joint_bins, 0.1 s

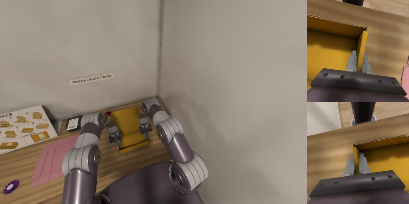R joints -9 64 20 71 6 55 5, 396 -118 40, -49 1 -87, 1 100 0, 13. L joints -9 69 11 74 4 49 5, 425 116 23, -39 0 -92, 1 100 0, 13. Torso joints 787. Base. Camera 16 -29 866, 66 -25 -71, -35 -94 0

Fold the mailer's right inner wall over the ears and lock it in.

128 130 128 126 128 127 128 31 128 128 128 128 128 128 128 15 128 128 128 128
